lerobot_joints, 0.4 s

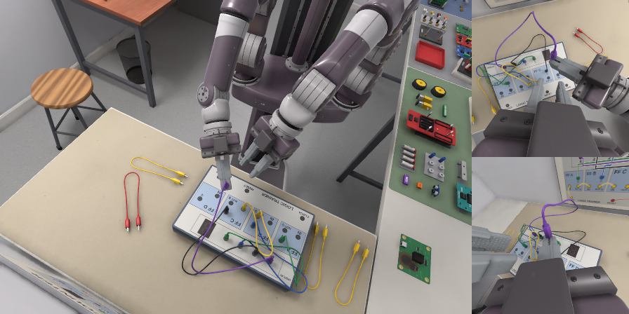R joints 8 -9 55 96 120 33 -133, 539 -151 226, 79 37 -49, 35 -93 -13, 2. L joints -30 25 3 86 12 41 -18, 503 -104 277, 30 -33 -90, -67 -74 5, 27. Torso joints 716. Base. Camera 844 -139 806, -56 -1 -83, -20 97 12
{"right_j1.pos": 8.2, "right_j2.pos": -9.4, "right_j3.pos": 55.3, "right_j4.pos": 96.2, "right_j5.pos": 119.5, "right_j6.pos": 33.2, "right_j7.pos": -133.4, "right_grip.pos": 3, "left_j1.pos": -30.1, "left_j2.pos": 25.1, "left_j3.pos": 2.6, "left_j4.pos": 86.1, "left_j5.pos": 11.8, "left_j6.pos": 41.4, "left_j7.pos": -18.5, "left_grip.pos": 29, "t1.pos": 715.6, "forward.pos": 0.0, "left.pos": 0.0, "turn_left.pos": 0.0}

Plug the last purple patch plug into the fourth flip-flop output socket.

{"right_j1.pos": 8.3, "right_j2.pos": -9.2, "right_j3.pos": 54.9, "right_j4.pos": 97.2, "right_j5.pos": 120.8, "right_j6.pos": 33.4, "right_j7.pos": -135.3, "right_grip.pos": 0, "left_j1.pos": -30.4, "left_j2.pos": 25.2, "left_j3.pos": 2.6, "left_j4.pos": 85.7, "left_j5.pos": 11.9, "left_j6.pos": 41.8, "left_j7.pos": -18.4, "left_grip.pos": 29, "t1.pos": 715.8, "forward.pos": 0.0, "left.pos": -0.1, "turn_left.pos": 0.0}
